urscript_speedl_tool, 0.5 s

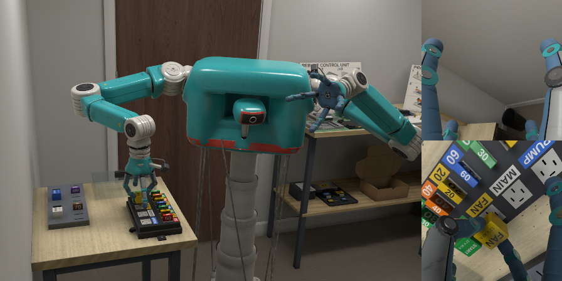R -186 625 1269, 0 100 1, -94 0 -33, 22, tips 0 -18 122, 76 0 121, 0 17 122, -76 0 121. L 280 286 1154, -67 11 -73, -73 5 68, 126, tips 0 73 123, 73 0 123, 0 -73 123, -73 0 123. Base. Camera 705, 2 33 94, 100 -5 0

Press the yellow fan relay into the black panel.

speedl(in_tool([0.003, 0.001, 0.019, 0.00, 0.01, -0.03]), a=5) # right
rq_move(243) # right
set_thumb([0.000, 0.033, -0.031]) # right
set_index([0.000, 0.000, 0.000]) # right
set_middle([0.000, -0.037, -0.050]) # right
set_ring([0.002, 0.000, 0.001]) # right
speedl(in_tool([0.000, 0.000, 0.000, 0.00, 0.00, 0.00]), a=5) # left
rq_move(0) # left
set_thumb([0.000, 0.000, 0.000]) # left
set_index([0.000, 0.000, 0.000]) # left
set_middle([0.000, 0.000, 0.000]) # left
set_ring([0.000, 0.000, 0.000]) # left
set_base([0.000, 0.000, 0.000])
